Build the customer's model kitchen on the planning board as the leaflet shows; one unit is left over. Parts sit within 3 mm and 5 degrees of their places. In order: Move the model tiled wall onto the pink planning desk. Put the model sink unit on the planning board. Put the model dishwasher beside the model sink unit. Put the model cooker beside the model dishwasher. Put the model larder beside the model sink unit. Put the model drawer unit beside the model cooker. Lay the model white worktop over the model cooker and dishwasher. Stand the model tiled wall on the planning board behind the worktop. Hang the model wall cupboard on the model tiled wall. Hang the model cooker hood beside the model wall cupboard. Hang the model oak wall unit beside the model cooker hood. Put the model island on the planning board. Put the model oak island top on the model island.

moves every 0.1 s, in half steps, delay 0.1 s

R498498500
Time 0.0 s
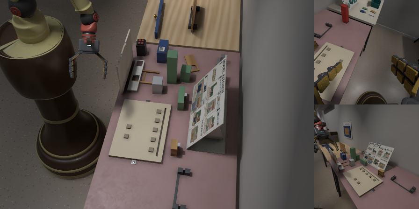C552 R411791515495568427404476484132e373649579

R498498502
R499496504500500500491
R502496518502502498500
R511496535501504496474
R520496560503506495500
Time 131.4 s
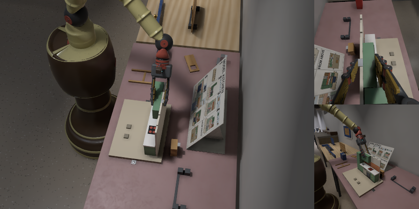C552 R493820504490581443401500516044e430703594

R496496503
hold
hold
hold
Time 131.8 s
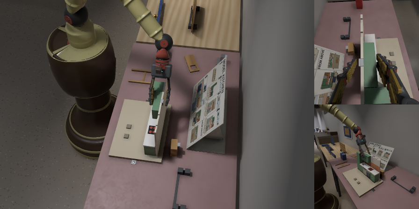C552 R493820504491582443401500516059e430703594

R499492504
R499488508
R500474518
R502460528
R505446538
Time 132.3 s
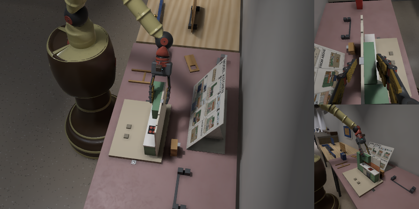C552 R493817507491581443401500516059e429702596

R510446545
R522450560502502500500
R534462574506502499500
R550478586506502499500
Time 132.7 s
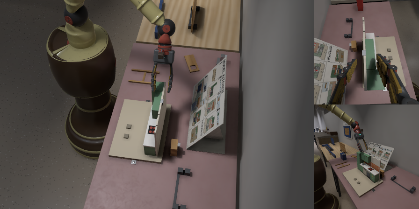C552 R497807517491582443401500516059e426697602

R563494592506502499500
R569508596506502499500
R573514595506502499500
R572518597506502499500
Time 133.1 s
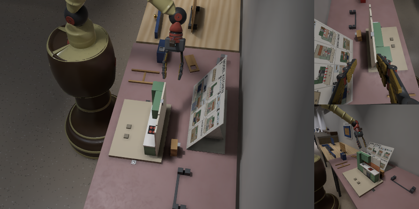C552 R511807536490584447402500518059e431697608

R572520597508502497500
R571520595
R571522595506502497500
R571524593508502499500
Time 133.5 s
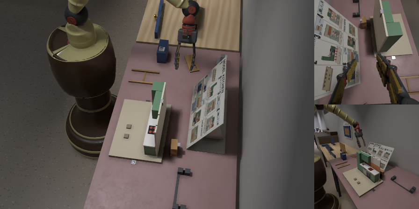C552 R526811556490586450402500519059e441702613

R571524593508502497500
R573524595508500497500
R574526599506500497500
R576526597506502497500
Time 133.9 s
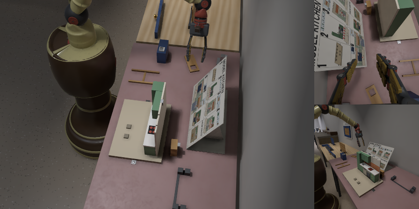C552 R542817575490588454402500521059e453710619

R573526593506502497500
R571526589508502497500
R568528588508502497500
R568530586506500497500
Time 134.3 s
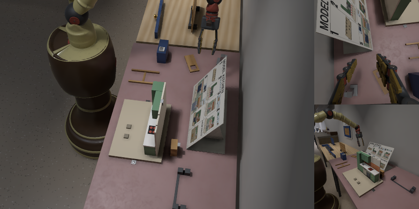C552 R558823595490590458403500523059e465720626

R570534585506500497500
R571538581506502497500
R569542576506502497500
R561542566506500497500
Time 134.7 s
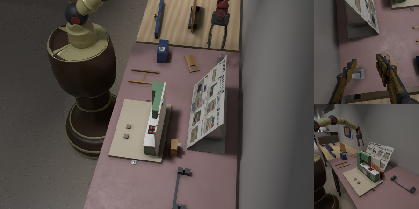C552 R574831613490592461403499524059e477736634

R556540557506500497500
R544538545
R530536528504502497500
R520532515
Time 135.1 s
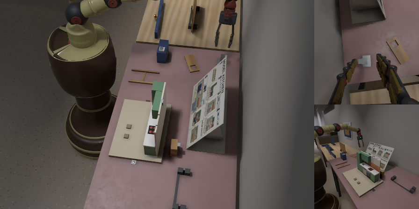C552 R585839625490593464403499525059e487758639

R518530512504500497500
R509536507
R499546496
R490538489
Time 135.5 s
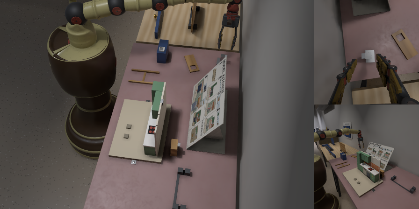C552 R590847627490593466403499525059e491776641

R486520488
hold
R487498496
hold
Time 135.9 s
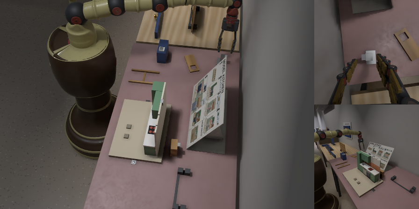C552 R590852626490593466403499525059e491777640

hold
hold
hold
R487498496
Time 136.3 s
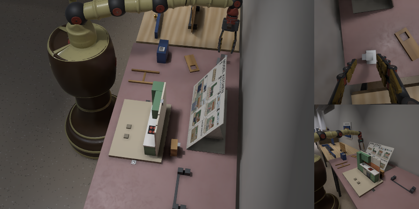C552 R590852626491593466403499525059e492779640

R487504496
R487518492
R486528488
R485536482
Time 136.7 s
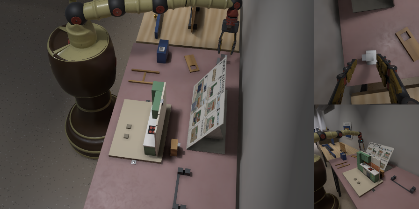C552 R590855625490593466403499525059e492780640

R485536482502500500487
R488526485
R489514491
R489502495500500498500
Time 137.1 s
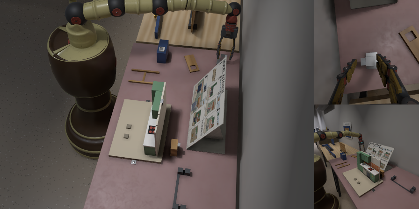C552 R589862622490594466403499525058e492781638

hold
hold
R492496497500500500482
R492498497
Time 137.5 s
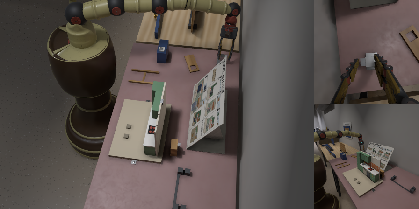C552 R589862622491594466403499525045e491779638

hold
hold
hold
hold
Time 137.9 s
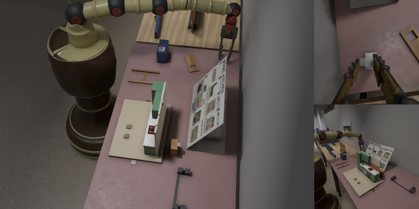C552 R589862622490594466403499525036e492781638

hold
hold
R490492497
R490484497
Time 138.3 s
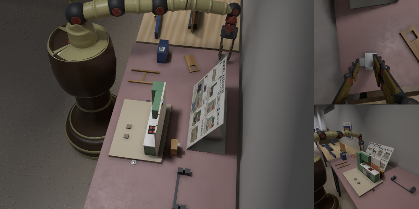C552 R589862622490594466403499525036e492781638

R489466495
R485448492
R471432482
R460426471
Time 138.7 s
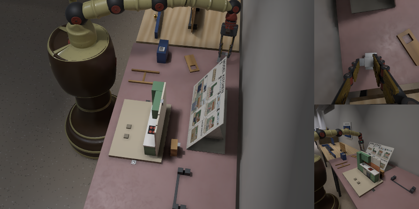C552 R588856621491593466403499525036e491774638

R446422459500498500500
R439428450
R434428442
R431430437500500502500
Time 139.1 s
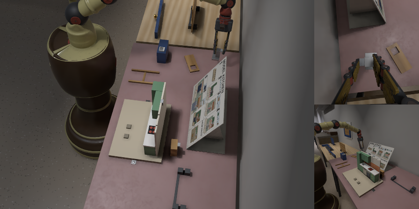C552 R577841613492594466403500524036e483748634

R428432431
R427436423500498502500
R429438419
R428442413
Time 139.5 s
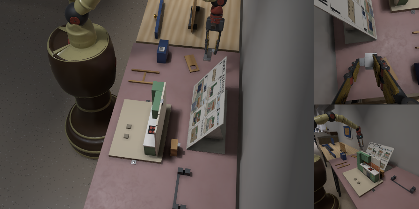C552 R562828598492594466403500523036e470727627

R429446411500500502500
R431452408
R435454408498498502500
R437458406
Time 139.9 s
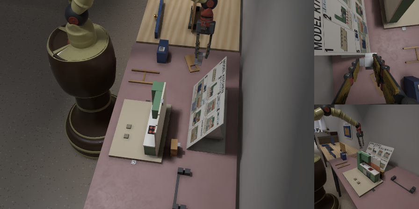C552 R548818580492594466402500522036e457714619

R437458406
R437458404500498500500
R437458406
R439462407
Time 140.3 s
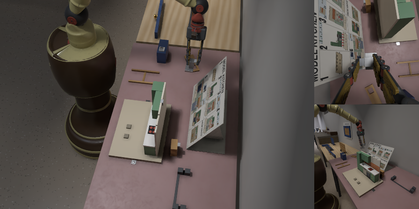C552 R534810560493594466402500520036e447706612

R441462405
R440462401498498500500
R438462397
R438462397
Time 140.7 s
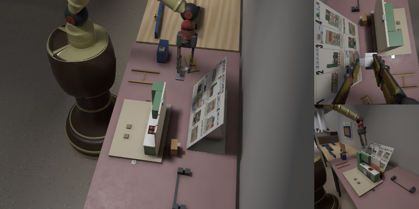C552 R522803539493594466402500519036e438701605

R438466397498498502500
R438472397
R438478397
R440482399
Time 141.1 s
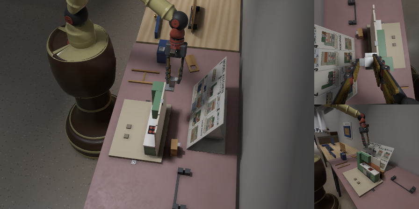C552 R509797517493594466402499518036e431699597

R440488399498498500500
R438498397
R438508401
R443516405
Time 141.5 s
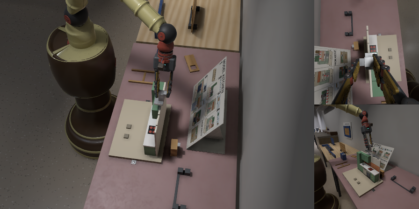C552 R496796495493594466402499517036e427700588

R455526423498498498500
R469538450
R487544478
R500544498
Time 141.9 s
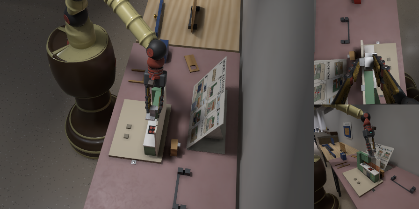C552 R488803480494594466401500516036e425704579

R505536507
R503522508
R499506504500500500500
hold
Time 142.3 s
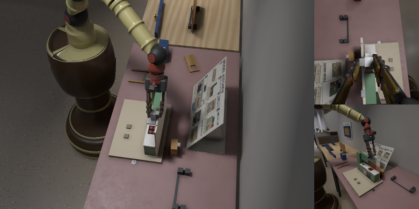C552 R489810481494594466401500516036e427707578

hold
hold
R501496504
R503500506
R503504506
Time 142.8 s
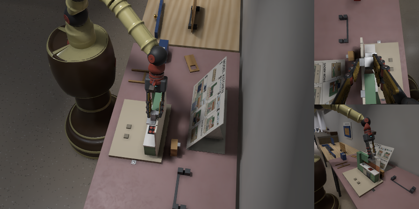C552 R489810481494594466401500516036e427707578

R503506508
R503504508
R501504506498498500500
R501506504
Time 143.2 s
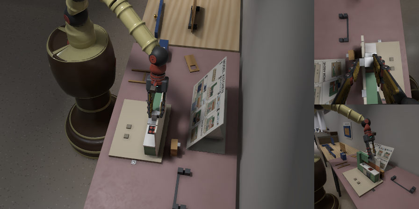C552 R490812482494594466401499517036e428707578

R499508504
R498508502
R498508502
R498508502
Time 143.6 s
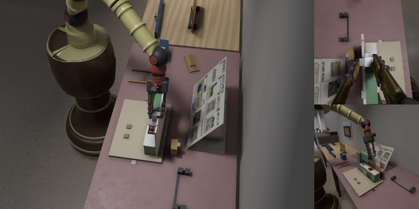C552 R490815482494593465401499516036e429708577

R496508503
R496506503
R498506502
R498506502
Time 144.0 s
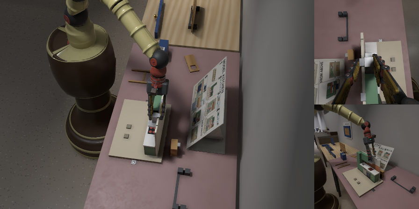C552 R490817482494593465401499516036e429709577

R498508502
R498496502
hold
hold
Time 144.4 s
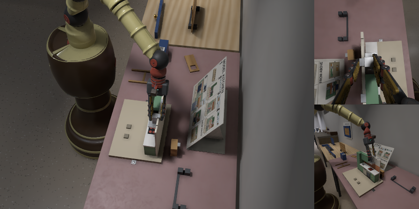C552 R490818482494593465401500516036e429709577

hold
R496496503
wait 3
R499498504
R497498510502500500500
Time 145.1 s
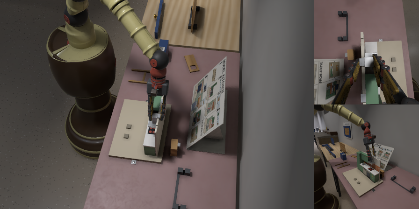C552 R490818482494593465401499516036e429709577

R497500510
R497502504
R498502500
R498504500
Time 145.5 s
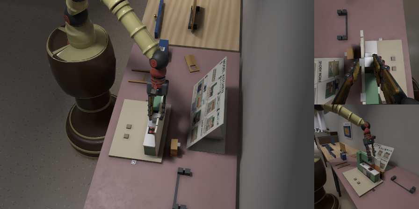C552 R490819483494594466401499516036e429709577

R498504500
hold
hold
R496498503500500500515
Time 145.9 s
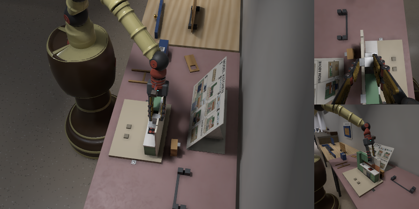C552 R490820483494594466401499516036e430710576

R498496502
hold
hold
hold
R496494503
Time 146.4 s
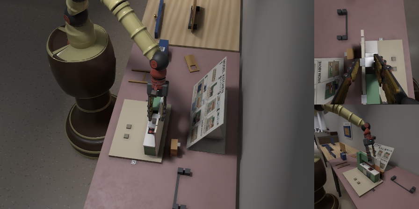C552 R490820483494594466401499516046e430710576

hold
hold
R498496502
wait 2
R499492504
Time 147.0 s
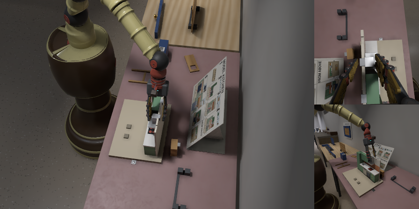C552 R490820483494594466401499516051e430710576

R499486506
R500470512
R500452518500500500503
R505436524496500501500
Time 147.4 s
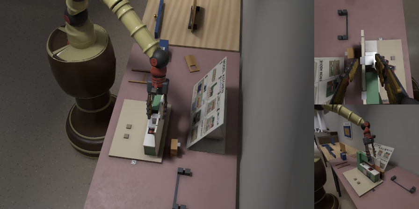C552 R491816484494594466401499516051e429709577

R514432528494500501505
R534442530492500501500
R556458527490500501509
R571490521490500501500
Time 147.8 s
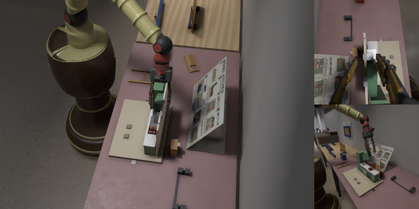C552 R496804489494592461401500515058e428704584

R579514514488500502503
R572544509488500502500
R563570506488500500500
R547596502488502498500
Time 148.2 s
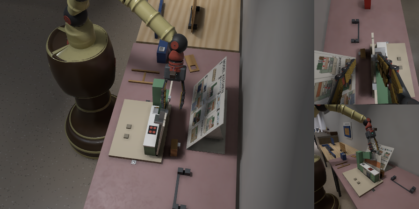C552 R510807489491588453401498514064e437709584

R528614498488502498500
R516644498489502495500
R512672496493502493500
R510506497506500499500 B500500500
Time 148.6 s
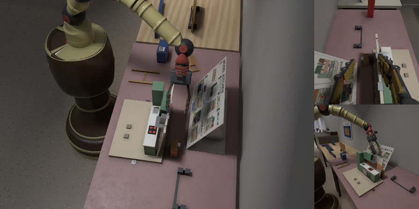C552 R514812487488579440401495513068e446718583

R505504495513502494509
hold
hold
hold
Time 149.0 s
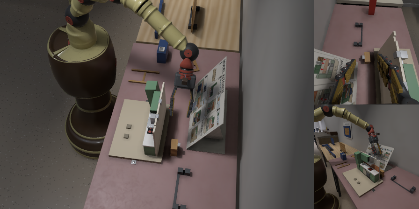C552 R517816485487581443401492512066e447718582

hold
hold
hold
hold
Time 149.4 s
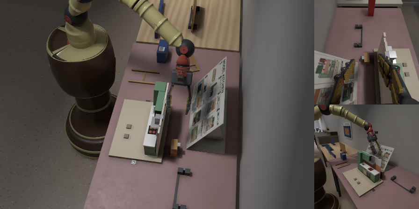C552 R515813486489581443401495513067e444716583

hold
hold
hold
hold
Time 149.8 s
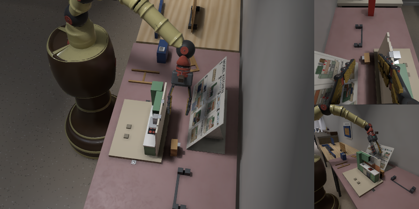C552 R515813486489581443401495513067e444716583

hold
hold
R498498502500500500497
R496502503
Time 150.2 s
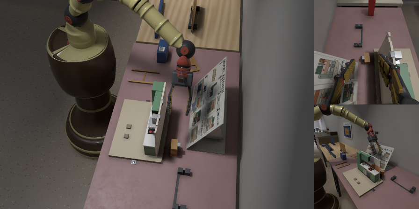C552 R515813486489581443401495513067e444716583

R496514503498500498500
R496528501
R496542499496500499500
R497550496496500499500
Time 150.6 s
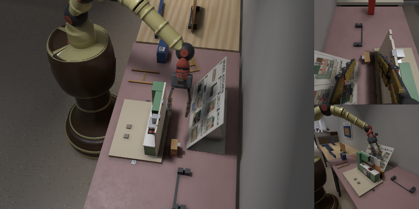C552 R515818486489581442401496513064e445717582

R496556499496500499500
R496556499496500497500
R494554499496500497500
R494552499496500499503
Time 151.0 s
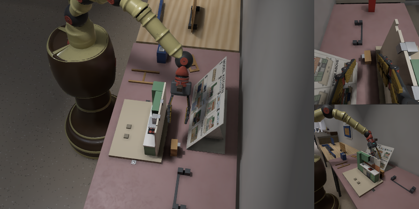C552 R515830485490579440401498513064e447722581

R496550497496500499500
R497550492496500499500
R494548485496500499500
R495542480
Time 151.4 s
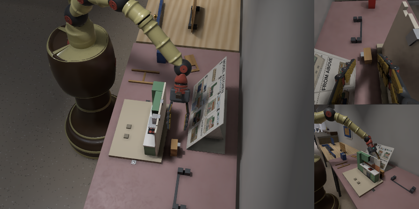C552 R514842483490578438401499514066e450728578

R495530480
R494522483
R494510489
R496502497
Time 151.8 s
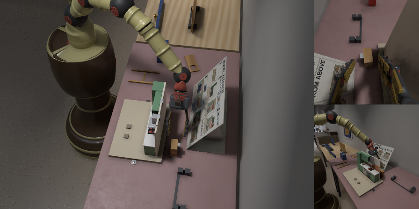C552 R514849478490577437401499514067e452734575

R498496500
hold
hold
R498500500
